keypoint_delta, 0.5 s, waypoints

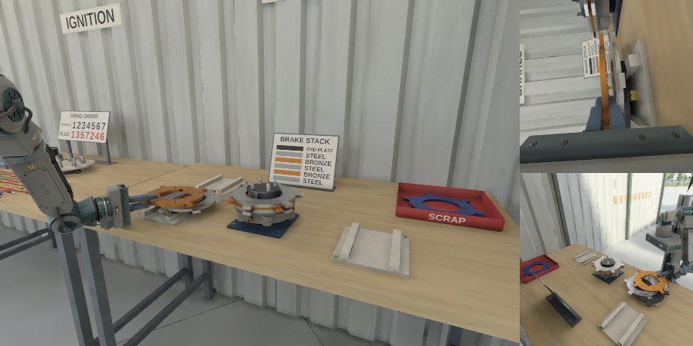R -322 306 834, 79 4 61, -4 100 -2, 8. Base. Camera 370, 0 27 96, 100 2 0

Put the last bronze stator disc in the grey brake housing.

R510420495499499500500483501 B500500500
